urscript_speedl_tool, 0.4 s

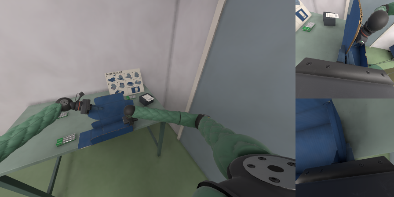R -143 660 556, -11 95 28, 92 -1 39, 10. L -344 479 552, 82 45 37, 39 3 -92, 3. Base. Camera 1528, 0 58 81, 100 0 0

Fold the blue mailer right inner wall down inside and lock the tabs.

speedl(in_tool([-0.001, 0.000, -0.053, 0.00, -0.01, -0.01]), a=5) # right
rq_move(239) # right
speedl(in_tool([0.005, 0.019, -0.001, -0.01, -0.01, 0.00]), a=5) # left
rq_move(214) # left
set_base([0.000, 0.000, 0.002])
